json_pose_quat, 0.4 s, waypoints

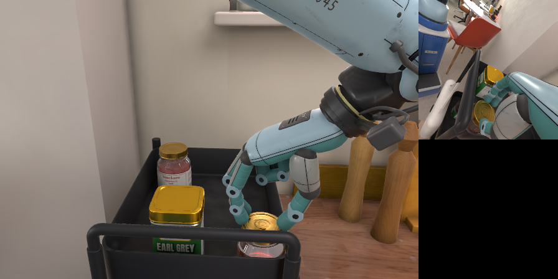R 193 -671 797, 4 0 -100, 82 57 3, 38, tips 16 37 145, 25 92 149, 4 94 149, -12 51 67, -26 50 60. Camera -78 -390 1069, 77 -51 -38, -55 -83 0
{"arm": {"position": [0.193, -0.671, 0.797], "rotation": [0.020, 0.466, 0.884, 0.009], "gripper": 0.038, "thumb": [0.016, 0.037, 0.145], "index": [0.025, 0.092, 0.149], "middle": [0.004, 0.094, 0.149], "ring": [-0.012, 0.051, 0.067], "little": [-0.026, 0.050, 0.060]}}

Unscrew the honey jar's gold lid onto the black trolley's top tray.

{"arm": {"position": [0.186, -0.666, 0.769], "rotation": [-0.004, 0.320, 0.947, -0.001], "gripper": 0.023, "thumb": [0.021, 0.060, 0.137], "index": [0.026, 0.068, 0.144], "middle": [0.007, 0.070, 0.144], "ring": [-0.012, 0.051, 0.066], "little": [-0.025, 0.050, 0.060]}}
